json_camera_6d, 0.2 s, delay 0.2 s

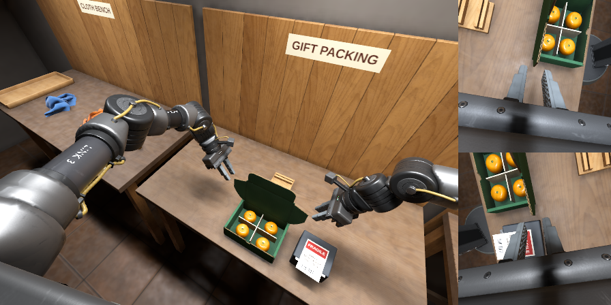R 289 197 668, -36 48 80, 53 -60 60, 26. L 1 86 808, 47 79 38, -53 61 -59, 25. Base. Head 15 45. Camera 820, 0 -71 -71
{"right": {"position": [0.289, 0.197, 0.668], "rotation": [-0.768, -0.640, 0.037, 0.530, -0.601, 0.599], "gripper": 0.026}, "left": {"position": [0.001, 0.086, 0.808], "rotation": [0.702, -0.077, -0.708, -0.532, 0.605, -0.592], "gripper": 0.025}, "base": [0.000, 0.000, 0.000], "head": [0.260, 0.786]}

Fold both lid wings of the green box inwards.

{"right": {"position": [0.271, 0.217, 0.699], "rotation": [-0.768, -0.639, 0.043, 0.530, -0.596, 0.604], "gripper": 0.017}, "left": {"position": [0.015, 0.115, 0.823], "rotation": [0.704, -0.081, -0.706, -0.533, 0.597, -0.600], "gripper": 0.015}, "base": [0.000, 0.000, 0.000], "head": [0.260, 0.788]}
